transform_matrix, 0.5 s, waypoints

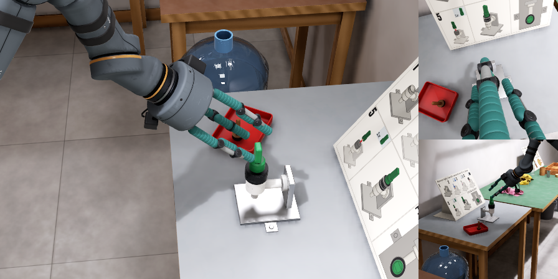R 631 109 192, 73 0 -68, 34 -87 36, 50. Camera 485 -597 936, 7 69 -72, 99 -11 -1
matrix: 0.592 0.341 0.730 0.631 0.497 -0.868 0.002 0.109 0.634 0.362 -0.683 0.192; gripper: 0.050

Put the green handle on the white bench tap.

matrix: 0.593 0.341 0.729 0.609 0.498 -0.867 0.001 0.109 0.632 0.363 -0.684 0.255; gripper: 0.070
